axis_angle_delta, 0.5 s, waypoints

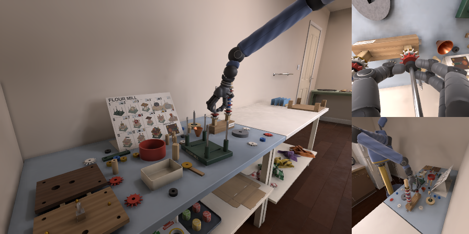R 151 -942 143, 20 -25 -95, 94 31 11, 19, tips 0 -22 158, 15 20 160, -15 19 160. Base. Camera 608 9 376, -19 -95 -25, -98 20 -1

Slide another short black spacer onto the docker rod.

position: 0.0 0.0 -0.9; rotation: -0.99 -0.10 0.13 0.1; gripper: 2.1; thumb: 0.0 -0.2 0.0; index: 0.0 0.2 0.0; middle: 0.0 0.1 0.0
base: 0.0 0.0 0.0
